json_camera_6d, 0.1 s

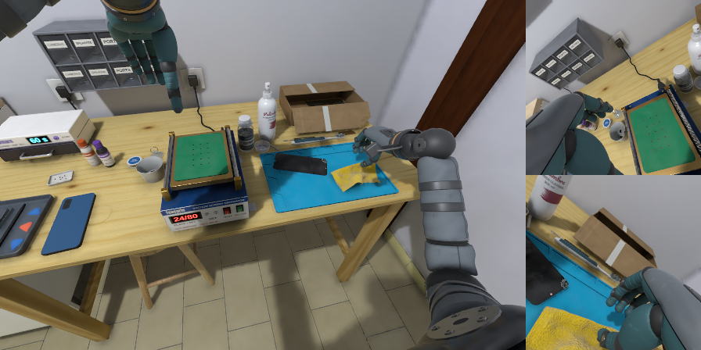R 278 -53 636, -5 47 88, -15 -87 46, 30, tips 15 24 125, 21 70 126, 4 69 125, -13 70 122, -27 72 109. L -153 -143 377, 0 71 70, 40 65 -65, 96, tips 15 12 123, 21 -106 124, 4 -106 125, -13 -107 122, -28 -104 102. Camera 1225, 0 -71 -71
{"right": {"position": [0.278, -0.053, 0.636], "rotation": [-0.987, 0.112, -0.112, -0.152, -0.874, 0.463], "gripper": 0.030, "thumb": [0.015, 0.024, 0.125], "index": [0.021, 0.070, 0.126], "middle": [0.004, 0.069, 0.125], "ring": [-0.013, 0.070, 0.122], "little": [-0.027, 0.072, 0.109]}, "left": {"position": [-0.153, -0.143, 0.377], "rotation": [0.917, -0.280, 0.283, 0.398, 0.646, -0.651], "gripper": 0.096, "thumb": [0.015, 0.012, 0.123], "index": [0.021, -0.106, 0.124], "middle": [0.004, -0.106, 0.125], "ring": [-0.013, -0.107, 0.122], "little": [-0.028, -0.104, 0.102]}}

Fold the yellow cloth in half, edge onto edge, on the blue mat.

{"right": {"position": [0.294, -0.048, 0.615], "rotation": [-0.989, 0.104, -0.108, -0.141, -0.894, 0.426], "gripper": 0.036, "thumb": [0.015, 0.021, 0.125], "index": [0.021, 0.072, 0.126], "middle": [0.004, 0.072, 0.125], "ring": [-0.013, 0.073, 0.122], "little": [-0.027, 0.075, 0.109]}, "left": {"position": [-0.152, -0.143, 0.376], "rotation": [0.917, -0.281, 0.282, 0.398, 0.647, -0.650], "gripper": 0.096, "thumb": [0.015, 0.012, 0.123], "index": [0.021, -0.106, 0.124], "middle": [0.004, -0.106, 0.125], "ring": [-0.013, -0.107, 0.122], "little": [-0.028, -0.104, 0.102]}}
